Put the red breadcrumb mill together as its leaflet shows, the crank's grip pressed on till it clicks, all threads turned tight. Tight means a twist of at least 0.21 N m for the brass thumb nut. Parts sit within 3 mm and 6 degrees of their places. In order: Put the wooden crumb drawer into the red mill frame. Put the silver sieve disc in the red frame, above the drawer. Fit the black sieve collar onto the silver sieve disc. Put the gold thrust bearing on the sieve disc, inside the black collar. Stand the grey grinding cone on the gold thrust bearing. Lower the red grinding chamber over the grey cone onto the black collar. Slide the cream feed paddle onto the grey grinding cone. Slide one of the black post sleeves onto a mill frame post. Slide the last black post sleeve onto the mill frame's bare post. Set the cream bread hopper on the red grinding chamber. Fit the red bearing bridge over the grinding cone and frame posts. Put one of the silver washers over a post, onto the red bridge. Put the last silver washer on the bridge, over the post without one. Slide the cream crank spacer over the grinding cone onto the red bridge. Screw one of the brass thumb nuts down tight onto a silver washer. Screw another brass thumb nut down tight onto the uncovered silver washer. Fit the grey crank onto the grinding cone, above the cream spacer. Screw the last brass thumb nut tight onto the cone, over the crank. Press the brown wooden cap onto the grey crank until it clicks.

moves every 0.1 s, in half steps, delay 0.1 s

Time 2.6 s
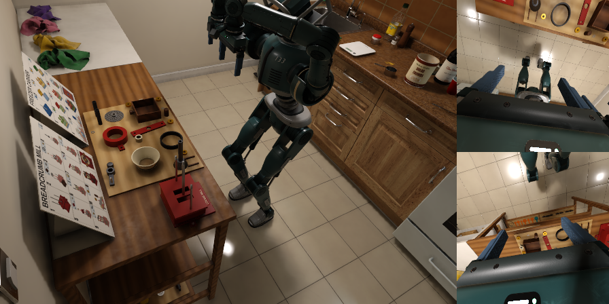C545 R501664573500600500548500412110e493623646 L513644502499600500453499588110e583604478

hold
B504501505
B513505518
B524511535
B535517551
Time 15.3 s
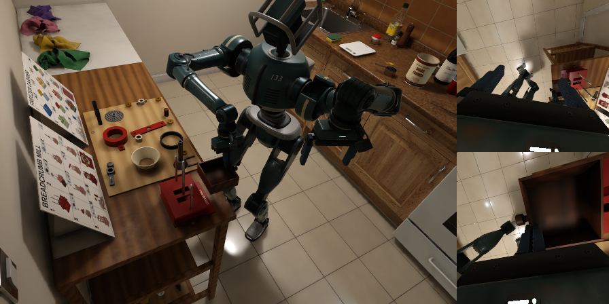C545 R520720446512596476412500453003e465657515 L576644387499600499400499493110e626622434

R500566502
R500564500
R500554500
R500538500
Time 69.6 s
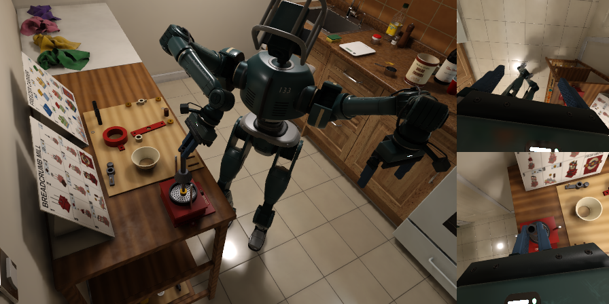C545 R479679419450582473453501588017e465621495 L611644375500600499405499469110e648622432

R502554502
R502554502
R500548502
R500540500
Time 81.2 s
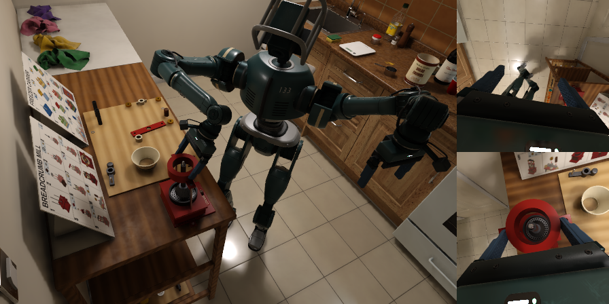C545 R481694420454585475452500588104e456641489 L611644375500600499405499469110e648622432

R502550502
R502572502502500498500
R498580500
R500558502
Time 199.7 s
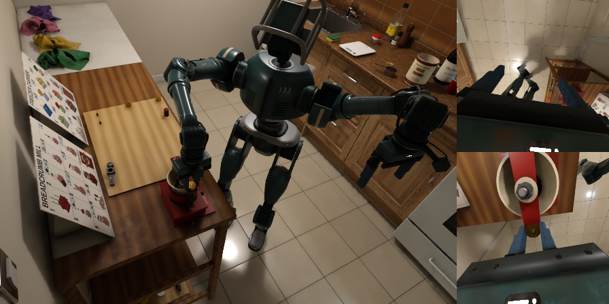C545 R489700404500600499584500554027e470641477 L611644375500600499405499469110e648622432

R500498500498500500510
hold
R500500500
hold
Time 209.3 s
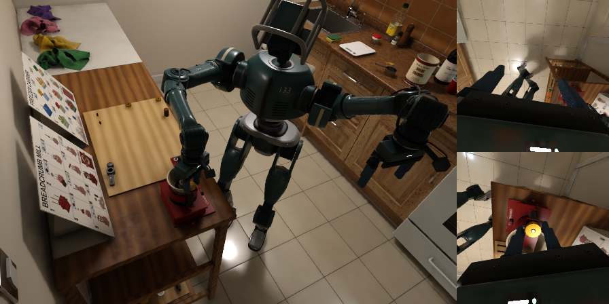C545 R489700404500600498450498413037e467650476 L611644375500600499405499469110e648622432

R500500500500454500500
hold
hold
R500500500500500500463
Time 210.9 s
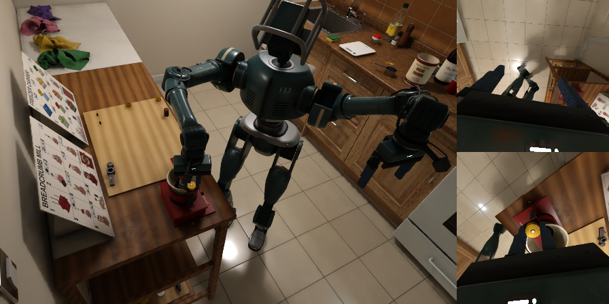C545 R489700403499600499400499496027e467649476 L611644374500600499405499469110e648622432

R500500502498620496500
R500500502500610496500e504484502
R500500502500572498500
hold
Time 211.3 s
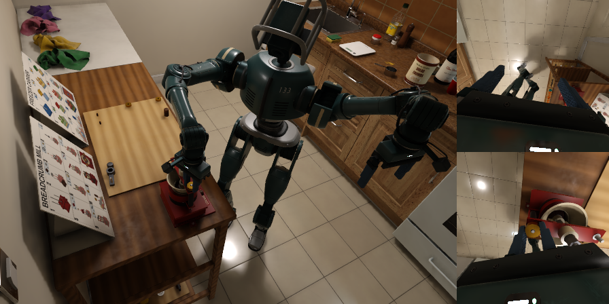C545 R489700403500600498427501568027e468646476 L611644375500600499405499469110e648622432

hold
hold
R500500502500504498510
hold
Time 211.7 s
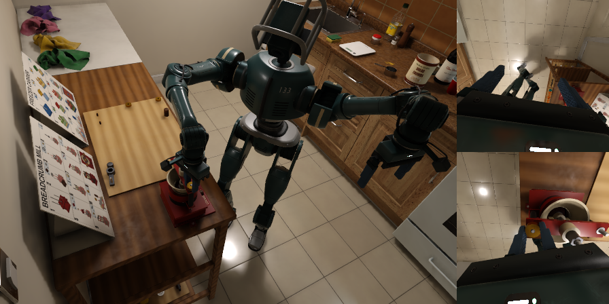C545 R489700404500600498430501572028e468646477 L611644375500600499405499469110e648622432

hold
hold
hold
hold
R500484500
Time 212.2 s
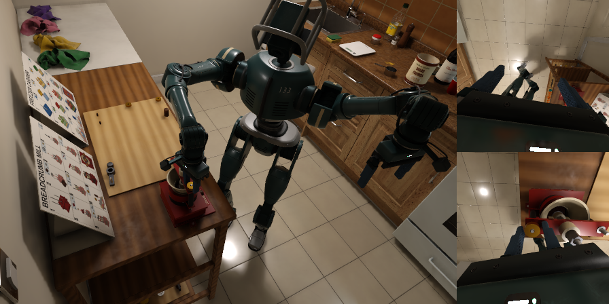C545 R489700404501600498432502573037e468646477 L611644375500600499405499469110e648622432

R500466500
R502440500
R498418504
R488408522500492500500
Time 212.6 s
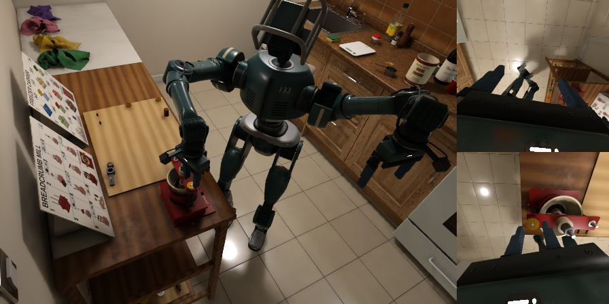C545 R489691404501600498432502573037e469643477 L611644375500600499405499469110e648622432

R474418546500480500500
R456462574502468500500
R442508596502460500500
R436534606502456500500
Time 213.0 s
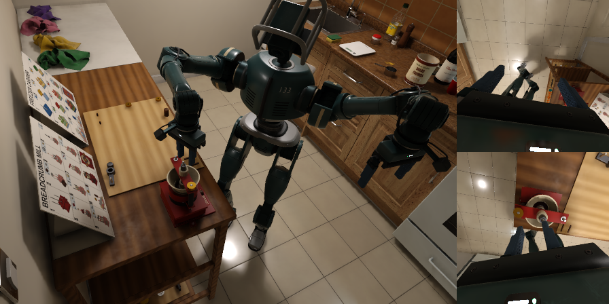C545 R482678416500600498420501560037e463636485 L611644375500600499405499469110e648622432

R438540606502456500500
R440540606502454498500
R440542606502454498500
R438542608502454500500
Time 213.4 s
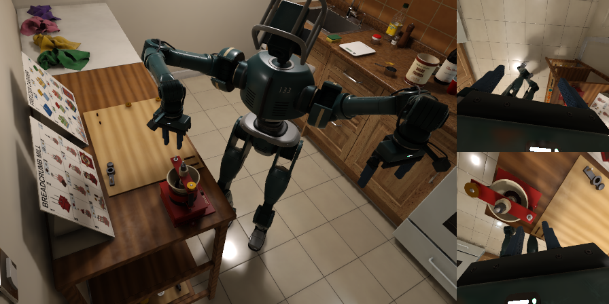C545 R468686438501600498405501530037e445640506 L611644375500600499405499469110e648622432

R438542608502454500500
R438540608502456500500
R438538608502456500500
R438538606502456500500
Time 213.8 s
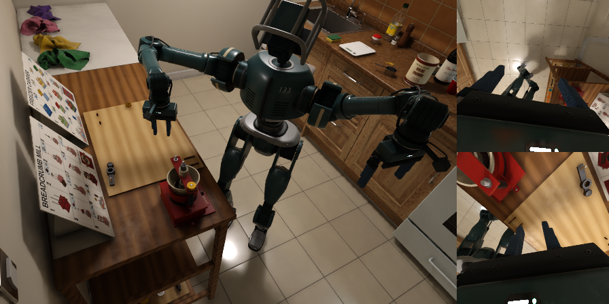C545 R455695461501600499400501497037e435650530 L611644375500600499405499469110e648622432

R438540606502454500500
R438540606502454500500
R440538606502456500500
R440538606502456500500
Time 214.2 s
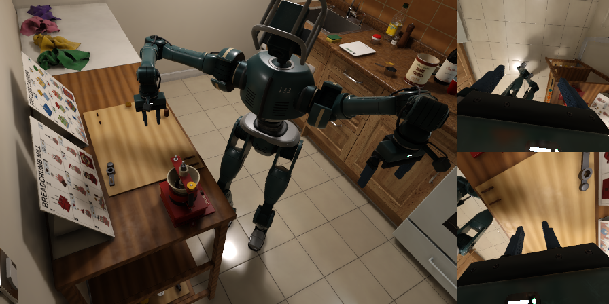C545 R441703484501600499407500464037e435660555 L611644375500600499405499469110e648622432

R438538606500454500500
R438538606500454500500
R438538606500454500500e550542580
R440538604502454502500e550542570
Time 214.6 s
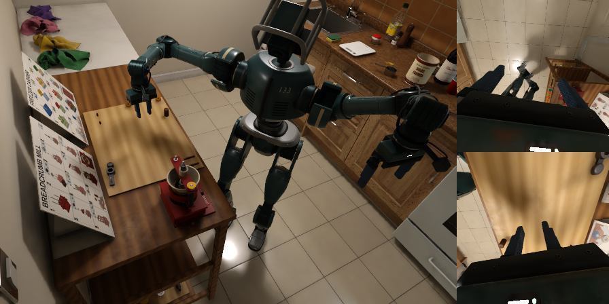C545 R428712507501600499423500436037e444669577 L611644375500600499405499469110e648622432

R440538604502454502500e550538560
R438538606502456500500
R438538606500456500500
R438540606500454500500
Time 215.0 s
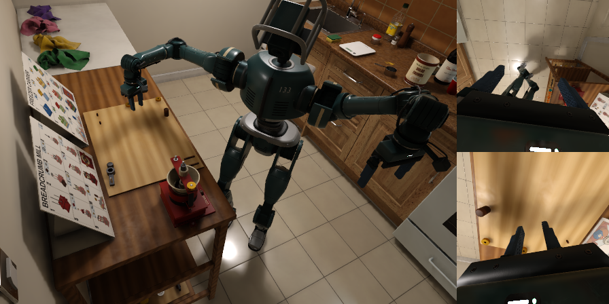C545 R415720529500600500448500414037e454677590 L611644375500600499405499469110e648622432

R438538606500454500500e530512526
R438536606500454502500e522510518
R442538602500456502507e514502512
R450546584502464502500e504498504
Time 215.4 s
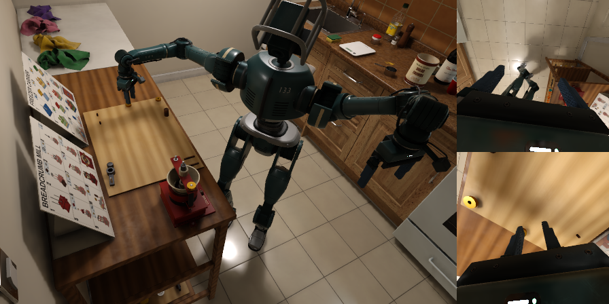C545 R401728552500600499479499402037e461679597 L611644375500600499405499469110e648622432

R464554562502472500500e502504500
R480548532500484500500
R492536508
R498520498
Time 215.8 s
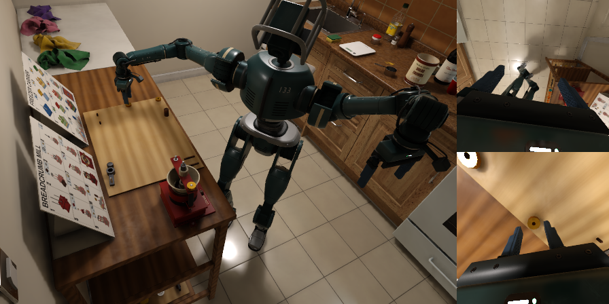C545 R395739563501600499496499400044e462680597 L611644375500600499405499469110e648622432

hold
hold
hold
hold
R500510500
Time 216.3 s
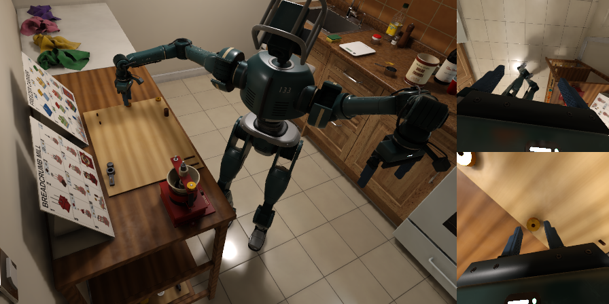C545 R395740563500600499496499400044e462680597 L611644375500600499405499469110e648622432

R500522498
R500526498
R500522498500500502500
R500514500
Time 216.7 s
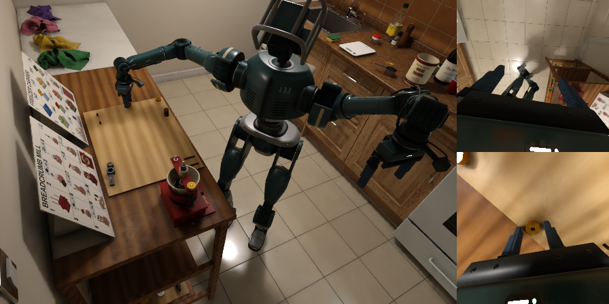C545 R395745563500600499496499400044e461680596 L611644375500600499405499469110e648622432

hold
hold
R500500500500500500460
R500500500500500500460
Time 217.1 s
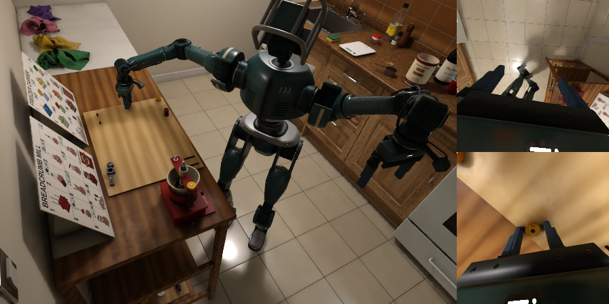C545 R395746563500600499496499400044e462680597 L611644375500600499405499469110e648622432

R500500500500500500460
hold
hold
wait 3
R500486498e500504500
